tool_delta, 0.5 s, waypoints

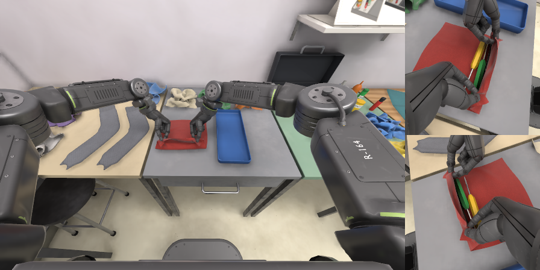R -23 445 362, -1 71 -71, -66 52 54, 0, tips 13 35 104, 14 47 105, 6 38 53, -8 36 47, -19 35 43. L -161 444 367, -1 71 -71, -68 -52 -51, 0, tips 12 -35 103, 14 -46 104, 6 -38 53, -8 -36 47, -18 -35 43. Base. Head 0 49. Camera 1268, 0 75 66, 100 0 0

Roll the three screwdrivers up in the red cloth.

R489510491505504500500t501512495i502488495m500500500r500500500l500500500 L488490492496504500500t502489496i502511495m500500500r500500500l500500501 B500500500
